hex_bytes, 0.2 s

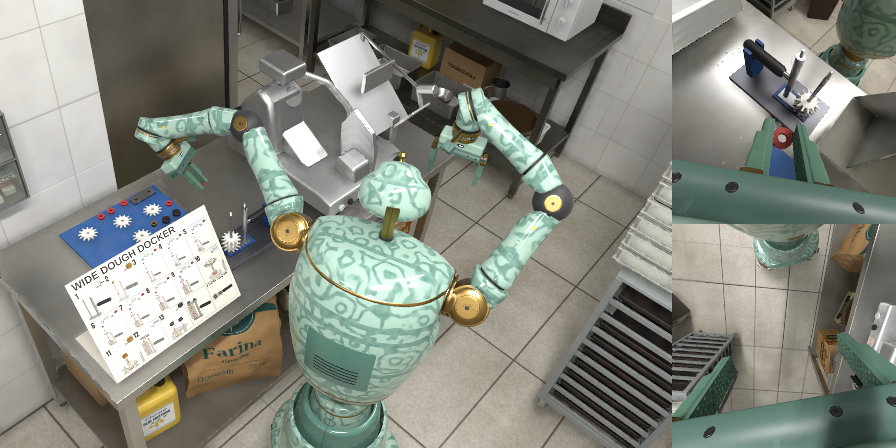R 416 1039 1256, 0 100 0, -91 0 41, 110. L -266 1285 1410, 65 74 -14, -21 0 -98, 21. Base. Camera 1498, 8 71 70, 99 -11 0

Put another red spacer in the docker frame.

8008008008008008000008F989588C6C97FB941D7D800800800
